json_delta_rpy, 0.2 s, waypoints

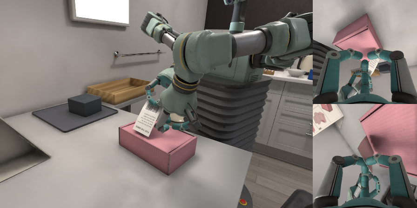R 579 85 166, 72 9 -69, -51 74 -44, 0, tips 0 -5 131, 9 6 130, -7 5 131. L 601 199 144, -13 -40 -91, 96 16 -21, 13, tips 0 15 133, 13 -7 132, -12 -7 132. Base. Camera 924 550 381, -58 -74 -34, -80 60 5

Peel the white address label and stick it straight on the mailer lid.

{"right": {"position": {"x": -2.6, "y": -0.2, "z": -21.5}, "rotation": {"roll": -0.5, "pitch": -0.1, "yaw": -0.5}, "thumb": {"thumb_x": 0.0, "thumb_y": 3.0, "thumb_z": -2.0}, "index": {"index_x": -2.8, "index_y": -2.0, "index_z": -1.9}, "middle": {"middle_x": 3.8, "middle_y": -3.0, "middle_z": -2.9}}, "left": {"position": {"x": 0.2, "y": -0.2, "z": -0.1}, "grip": 0.10, "thumb": {"thumb_x": 0.0, "thumb_y": -0.1, "thumb_z": 0.0}, "index": {"index_x": 0.6, "index_y": -0.6, "index_z": 0.5}, "middle": {"middle_x": -0.6, "middle_y": -0.3, "middle_z": 0.4}}}
